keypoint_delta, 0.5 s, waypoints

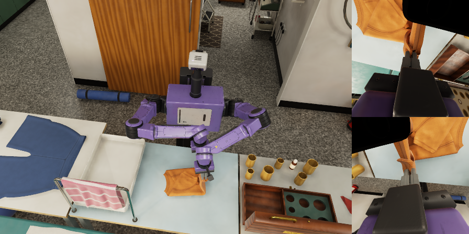R 151 1247 858, 9 100 1, -99 9 -9, 6. L 163 1246 729, 8 100 1, 99 -8 9, 6. Base. Camera 2215, 1 73 68, 100 -1 0

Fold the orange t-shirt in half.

R464505496507499501516500502 L464505497507499500516500501 B500500500
